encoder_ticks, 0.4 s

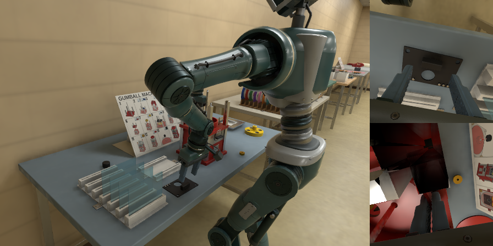R joints 78 15 -96 91 -101 81 -11, 425 -4 887, -2 0 -100, 100 -2 -2, 5. L joints 62 78 -124 137 20 -55 82, 221 290 787, 21 -1 -98, 6 100 0, 58. Torso joints 436. Base. Camera -232 909 1255, 58 -74 -33, -77 -63 6
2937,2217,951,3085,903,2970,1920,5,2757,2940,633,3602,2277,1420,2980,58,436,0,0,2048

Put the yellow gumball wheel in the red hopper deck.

2935,2216,949,3082,901,2968,1919,28,2757,2940,633,3602,2278,1420,2980,58,436,0,0,2048
